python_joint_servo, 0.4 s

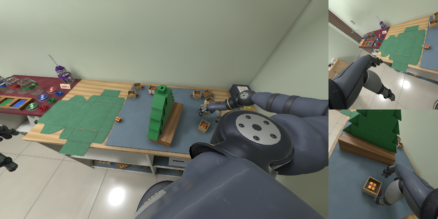R joints 84 132 -115 117 119 -37 -49, 215 -495 91, -4 17 -99, 98 21 0, 69, tips 15 5 124, 24 89 125, 7 89 125, -10 40 66, -22 39 59. L joints 112 56 -91 130 75 -85 75, 460 180 332, 0 0 -100, -100 0 0, 96, tips 15 12 123, 21 -106 124, 4 -106 125, -13 -107 122, -28 -104 102. Torso joints 754. Base. Head -42 50. Camera 107 -51 621, 48 -43 -77, -67 -74 0
right.servo_j([1.459, 2.304, -2.001, 2.043, 2.079, -0.648, -0.854])
right.gripper.move(0.069)
right.move_thumb(0.015, 0.005, 0.124)
right.move_index(0.024, 0.089, 0.125)
right.move_middle(0.007, 0.089, 0.125)
right.move_ring(-0.010, 0.040, 0.066)
right.move_little(-0.022, 0.039, 0.059)
left.servo_j([1.961, 0.976, -1.586, 2.265, 1.316, -1.489, 1.302])
left.gripper.move(0.096)
left.move_thumb(0.015, 0.012, 0.123)
left.move_index(0.021, -0.106, 0.124)
left.move_middle(0.004, -0.106, 0.125)
left.move_ring(-0.013, -0.107, 0.122)
left.move_little(-0.028, -0.104, 0.102)
torso.move(0.754)
base.move(0.000, 0.000, 0.000)
head.move(-0.730, 0.871)

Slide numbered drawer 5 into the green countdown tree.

right.servo_j([1.522, 2.259, -2.139, 1.992, 2.074, -0.585, -0.920])
right.gripper.move(0.054)
right.move_thumb(0.015, 0.008, 0.124)
right.move_index(0.023, 0.085, 0.126)
right.move_middle(0.007, 0.085, 0.126)
right.move_little(-0.021, 0.039, 0.060)
